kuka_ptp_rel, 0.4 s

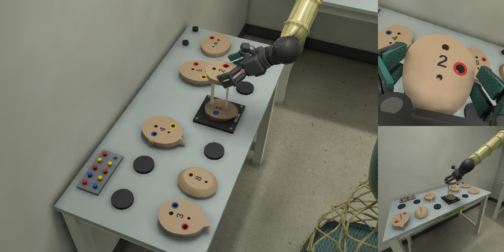R joints 132 40 45 134 45 65 111, 702 -153 1019, 79 -6 -62, -7 -100 0, 106. Torso joints 599. Base. Camera 483 945 1932, 21 -65 -73, -95 -31 0

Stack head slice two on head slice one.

PTP_REL {A1 -4.55, A2 -0.75, A3 -1.08, A4 -0.11, A5 -5.52, A6 1.13, A7 3.38}
GRIP(96.2)
